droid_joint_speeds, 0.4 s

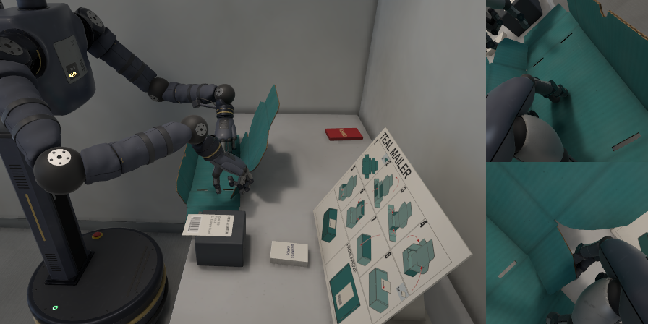R joints 51 42 -64 95 44 -63 36, 584 -188 805, -8 -2 -100, 97 25 -8, 50, tips 15 15 124, 23 80 125, 6 79 125, -10 40 66, -21 39 59. L joints 36 18 -36 78 67 -77 -60, 534 64 765, 2 -4 -100, -4 100 -4, 96, tips 15 12 123, 24 -106 124, 7 -106 125, -10 -40 66, -21 -39 60. Torso joints 669. Base. Camera 663 -1011 1380, -4 86 -51, 100 4 -1

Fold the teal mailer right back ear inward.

[-0.01, -0.18, -0.04, 0.24, -0.21, -0.28, 0.32, 0.49, 0.000, 0.000, 0.000, 0.000, 0.000, 0.000, 0.000, 0.000, 0.000, 0.000, 0.000, 0.000, 0.000, 0.000, 0.000, 0.00, 0.00, 0.00, 0.00, 0.00, 0.00, 0.00, 0.08, 0.003, -0.002, -0.002, 0.000, 0.000, 0.000, 0.000, 0.000, 0.000, 0.000, 0.000, 0.000, 0.000, 0.000, 0.000, 0.001, 0.000, 0.000, 0.000]
